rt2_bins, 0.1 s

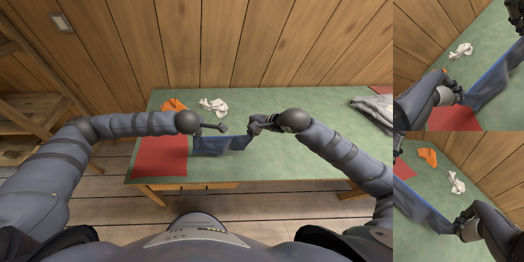R 476 -242 984, -1 0 -100, 99 17 -1, 0, tips 16 37 124, 21 51 126, 5 50 126, -13 47 122, -27 49 110. L 470 -8 984, -1 0 -100, -98 18 1, 0, tips 16 -41 126, 22 -52 126, 7 -50 127, -13 -47 122, -28 -49 109. Base. Head 0 52. Camera 126 0 1453, 62 0 -79, 0 -100 0

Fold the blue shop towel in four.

0 137 126 127 128 128 128 255 128 128 128 128 128 128 128 128 128 128 128 128 128 128 128 137 126 127 128 128 128 255 128 128 128 128 128 128 128 128 128 128 128 128 128 128 128 128 128 128 128 128
